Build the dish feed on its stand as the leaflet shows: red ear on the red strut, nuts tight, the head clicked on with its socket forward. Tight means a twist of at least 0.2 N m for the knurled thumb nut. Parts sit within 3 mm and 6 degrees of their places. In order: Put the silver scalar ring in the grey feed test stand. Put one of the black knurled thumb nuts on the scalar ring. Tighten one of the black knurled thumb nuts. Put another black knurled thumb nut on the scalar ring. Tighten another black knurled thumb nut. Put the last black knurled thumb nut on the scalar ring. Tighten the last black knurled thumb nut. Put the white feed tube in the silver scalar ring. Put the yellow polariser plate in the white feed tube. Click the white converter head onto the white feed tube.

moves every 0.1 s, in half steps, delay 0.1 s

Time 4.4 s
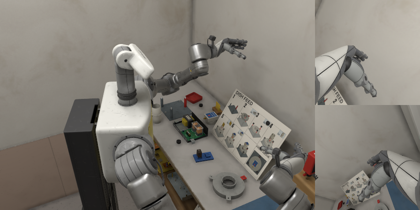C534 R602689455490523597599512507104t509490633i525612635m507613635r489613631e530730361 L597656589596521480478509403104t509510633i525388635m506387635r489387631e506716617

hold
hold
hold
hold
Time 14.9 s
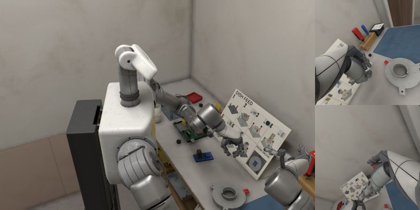C534 R604689453490523597599512507104t509490633i525612635m507613635r489613631e533730359 L575750515500600499401500512018t516464633i525429635m506430634r490457568e519737593

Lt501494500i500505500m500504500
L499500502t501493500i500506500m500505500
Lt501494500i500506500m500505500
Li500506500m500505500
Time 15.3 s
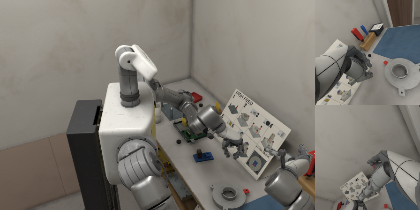C534 R605689453490523597599512507104t509490633i525612635m507613635r489613631e533730359 L576751513501600500401501512012t516462634i526434636m506433635r490457571e524729597

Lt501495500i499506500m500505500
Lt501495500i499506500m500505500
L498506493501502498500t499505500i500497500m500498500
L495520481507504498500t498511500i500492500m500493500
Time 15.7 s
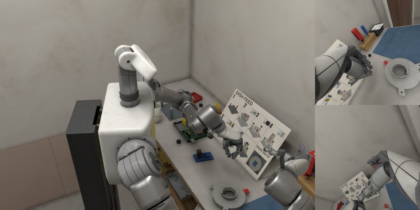C534 R604689453490523597599512507104t509490633i525612635m507613635r489613631e533730359 L576751513501600500401501512000t517456635i525441636m506440635r490457571e524729597

L492538462513506497500t498514499i500487500m500489500
L490554446517510496500t498513499i500488500m500488500
L488566436519512495500t498512500i500488500m500488500
L487570435519512495500t498511500i500489500m500489500
